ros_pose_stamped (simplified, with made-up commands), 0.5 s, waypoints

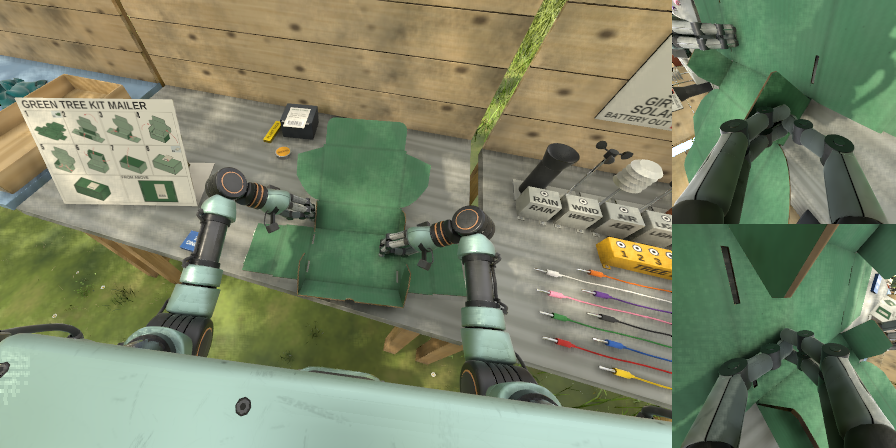R 480 -85 13, 2 71 -70, 0 70 71, 0, tips 0 1 142, 12 4 147, -12 4 147. L 539 132 66, 25 -69 -68, 2 71 -71, 0, tips 0 6 145, 12 -2 146, -12 -2 146. Base. Head 7 56. Camera 120 9 661, 55 7 -83, 12 -99 0
right_pose: {position: {x: 0.4798, y: -0.0845, z: 0.0130}, orientation: {x: 0.003, y: 0.923, z: 0.385, w: 0.011}}
right_gripper: {position: 0.0000}
right_thumb: {thumb_x: 0.0000, thumb_y: 0.0009, thumb_z: 0.1419}
right_index: {index_x: 0.0115, index_y: 0.0045, index_z: 0.1468}
right_middle: {middle_x: -0.0115, middle_y: 0.0042, middle_z: 0.1468}
left_pose: {position: {x: 0.5386, y: 0.1325, z: 0.0660}, orientation: {x: -0.037, y: 0.916, z: -0.382, w: 0.121}}
left_gripper: {position: 0.0000}
left_thumb: {thumb_x: 0.0000, thumb_y: 0.0065, thumb_z: 0.1449}
left_index: {index_x: 0.0115, index_y: -0.0017, index_z: 0.1456}
left_middle: {middle_x: -0.0115, middle_y: -0.0022, middle_z: 0.1457}
base: {forward: 0.0000, left: 0.0000, turn_left: 0.000}
head: {pan: 0.120, tilt: 0.980}

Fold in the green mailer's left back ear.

right_pose: {position: {x: 0.4789, y: -0.0830, z: 0.0033}, orientation: {x: 0.004, y: 0.920, z: 0.392, w: 0.007}}
right_thumb: {thumb_x: 0.0000, thumb_y: -0.0010, thumb_z: 0.1429}
right_index: {index_x: 0.0115, index_y: -0.0016, index_z: 0.1446}
right_middle: {middle_x: -0.0115, middle_y: -0.0008, middle_z: 0.1447}
left_pose: {position: {x: 0.5484, y: 0.0806, z: 0.0362}, orientation: {x: -0.048, y: 0.919, z: -0.371, w: 0.125}}
left_gripper: {position: 0.0001}
left_thumb: {thumb_x: 0.0000, thumb_y: 0.0027, thumb_z: 0.1433}
left_index: {index_x: 0.0115, index_y: -0.0002, index_z: 0.1450}
left_middle: {middle_x: -0.0115, middle_y: -0.0010, middle_z: 0.1457}
base: {forward: 0.0000, left: 0.0001, turn_left: 0.000}
head: {pan: 0.118, tilt: 0.980}
